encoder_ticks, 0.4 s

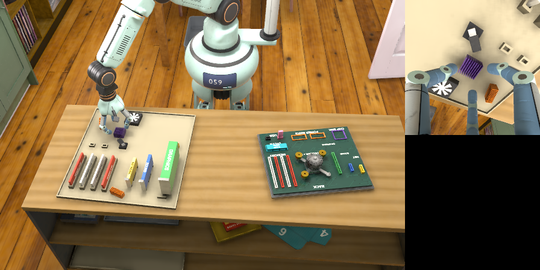R joints 41 45 87 3 45 50, 425 -376 58, -1 0 -100, -5 -100 0, 58, tips 0 -37 146, 32 18 147, -32 18 146. Torso joints 320. Base. Camera 1474 85 1176, -67 -9 -74, -8 100 -4
2514,2562,3041,2084,2558,2613,58,0,-37,146,32,18,147,-32,18,146,320,0,0,2048

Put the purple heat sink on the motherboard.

2512,2567,3046,2081,2543,2622,58,0,-37,146,32,18,147,-32,18,147,320,0,0,2048
